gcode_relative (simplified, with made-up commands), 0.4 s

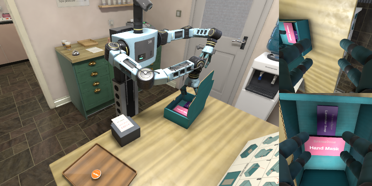R 475 36 105, 1 1 -100, 99 12 1, 50, tips 19 -33 131, 19 33 131, -19 33 131, -19 -33 131. L 412 296 215, 0 -43 -90, 0 90 -43, 43, tips 18 30 131, 19 -30 131, -19 -30 130, -19 30 131. Base. Camera 812 -763 663, -58 60 -55, 72 70 -1

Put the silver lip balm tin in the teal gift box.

T1 G91 G1 X-8.5 Y-105.5 Z1.6 A0.2 B0.2 C16.8 S44.8
T1 M100 (thumb) 0.0 0.2 0.7
T1 M100 (index) 0.0 0.1 0.1
T1 M100 (middle) 0.0 0.6 1.1
T1 M100 (ring) 0.0 0.0 0.1
T2 G91 G1 X0.1 Y-0.5 Z0.1 A0.0 B0.0 C0.0 S43.0
